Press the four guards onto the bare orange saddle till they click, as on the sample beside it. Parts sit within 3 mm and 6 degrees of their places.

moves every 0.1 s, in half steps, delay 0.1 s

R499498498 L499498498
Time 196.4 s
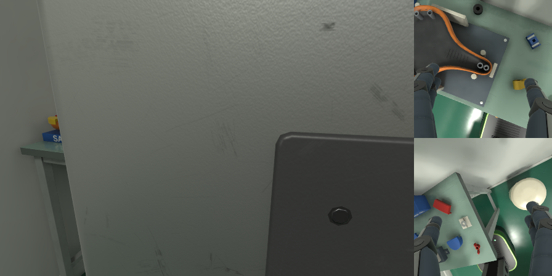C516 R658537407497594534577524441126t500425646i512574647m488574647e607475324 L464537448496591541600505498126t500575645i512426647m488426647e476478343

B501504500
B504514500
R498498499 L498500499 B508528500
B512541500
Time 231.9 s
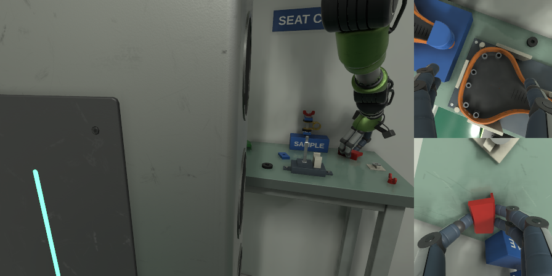C516 R623568437486595528410500457029t500478645i512524646m488523646e564473357 L418537472496591541600505498126t500575645i512426647m488426647e430478368

R503476503m500492498 L517500492514500502500
R510460509 L526500486522500502500
R517440515 L538502481531500502500
R521420516 L547500480538500504500
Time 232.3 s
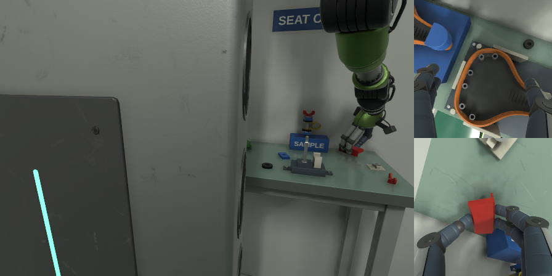C516 R623564438487595528410500457029t500477645i512524646m488523646e563473356 L421537471495587548600506499126t500575645i512426647m488426647e432478364

R515410504 L554502477542500505500
R503408482 L556502476546500506500
R486418459 L554502475544500506500
R471434440m500492498 L548502478540500505500
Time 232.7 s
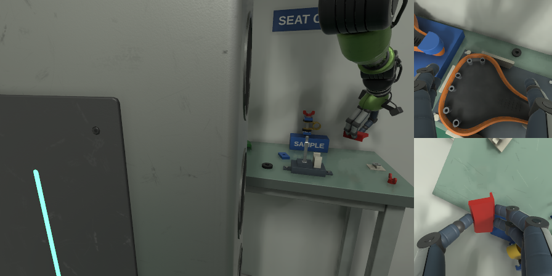C516 R626550438487595528410500457029t500477645i512524646m488523646e561474354 L430537469493574567600510500126t500575645i512426647m488426647e436478350

R465452439t500510497i500492498m500490498 L538500481532500505500
R467468447t500512496i500490497m500489497 L526502486524500502500
R476482465 L517502490516500502500
R486492482t500510497i500492498m500491497
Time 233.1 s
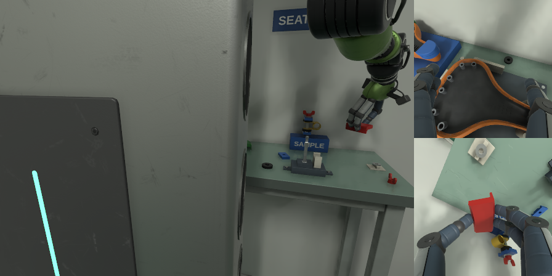C516 R620542428487595528410500457028t500478644i512523646m488522646e552477343 L437537466491560580599512503126t500575645i512426647m488426647e437477339

R494496492t500507498i500494498m500493498
hold
hold
Rt500508498
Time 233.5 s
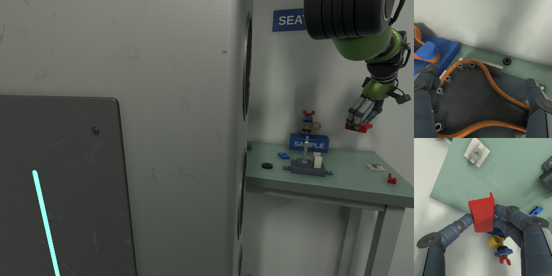C516 R620542427487595528410500457029t500477644i512523646m488523646e552478343 L438537466491558581599512503126t500575645i512426647m488426647e437477339

hold
hold
L499498498
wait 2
L497498497 B500503500
B501510500
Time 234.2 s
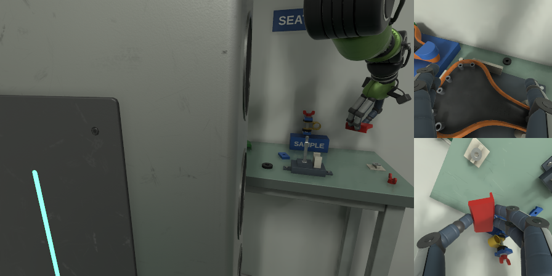C516 R620542427487595528410500457029t500477645i512523646m488523646e552478343 L438537466491558581599512503126t500575645i512426647m488426647e437477339

L496498499 B502520500
B503531500
L491502504501500498500 B503541500
B504550501
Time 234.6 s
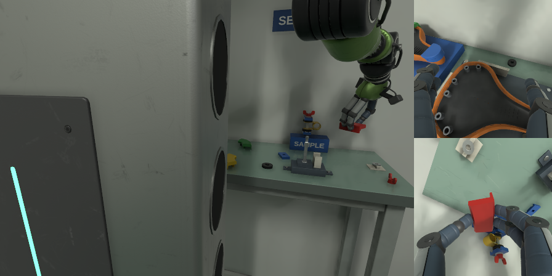C516 R613542429486595528410499457029t500477645i512523646m488523646e544478345 L431537468490558581599513503126t500575645i512426647m488426647e430477341

B505557501
B506562500
B506565500
B505566500
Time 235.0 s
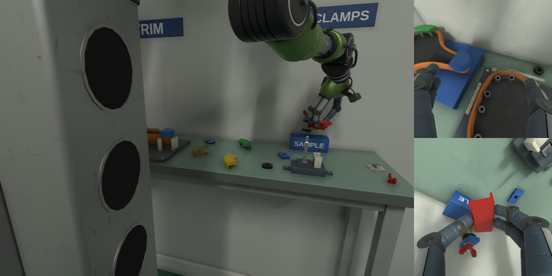C516 R586542438487595528410500457029t500477645i512523646m488523646e515478354 L404537476491558581599512503126t500575645i512426647m488426647e400477350

B505566501
B506565500
B506561500
B505556500
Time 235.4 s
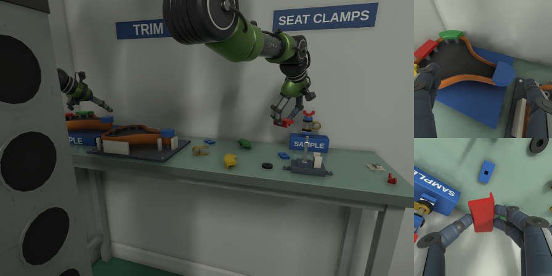C516 R562542445487595528410500457029t500477645i512523646m488523646e495478360 L380537483491558581599512503126t500575645i512426647m488426647e380477356

B504548501
B503540501
B502530500
B502520500
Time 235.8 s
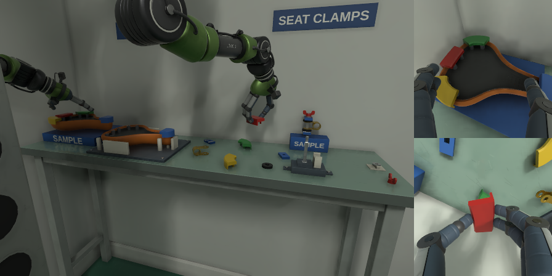C516 R541541452487595528410500457029t500477645i512523646m488523646e474478367 L359537490491558581599512503126t500575645i512426647m488426647e359477363

B501509500
hold
hold
hold
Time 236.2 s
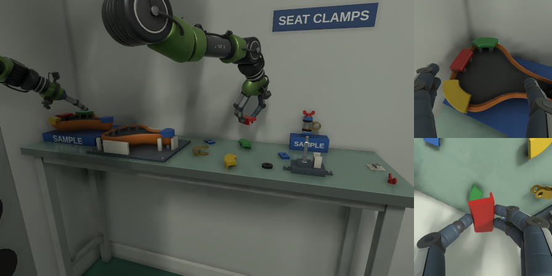C516 R536542454487595528410500457029t500477645i512523646m488523646e469478369 L354537491491558581599512503126t500575645i512426647m488426647e354477364

hold
L494500498
hold
hold
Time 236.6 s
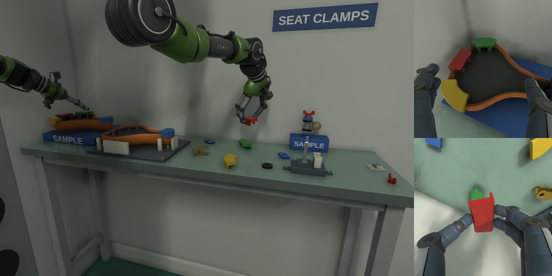C516 R537542453486595528410500457029t500477645i512523646m488523646e469478368 L355537491490558581599512503126t500575645i512426647m488426647e354477364

hold
hold
R492492500500502500500
R479482501500504500500
